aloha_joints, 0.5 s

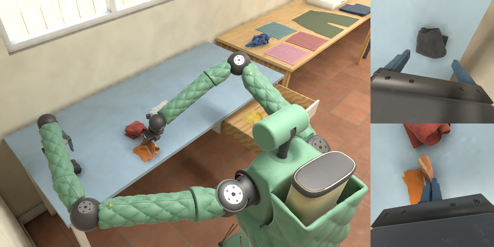R joints 122 -6 -117 97 -87 56 91, 694 310 853, 41 9 -91, 18 -98 -2, 3. L joints 114 73 -106 77 95 -98 15, 755 762 941, 0 -1 -100, -20 98 -1, 105. Torso joints 462. Base. Camera -439 757 2031, 64 -39 -66, -52 -85 -1
[1.998, 1.273, -1.854, 1.345, 1.660, -1.709, 0.265, 0.96, 2.124, -0.098, -2.046, 1.687, -1.520, 0.980, 1.595, 0.02, 0.462, 0.000, 0.000, 0.000]

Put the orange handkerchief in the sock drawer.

[1.998, 1.272, -1.854, 1.345, 1.660, -1.709, 0.265, 0.96, 2.183, -0.074, -1.951, 1.640, -1.415, 1.082, 1.467, 0.05, 0.462, 0.000, 0.000, 0.000]
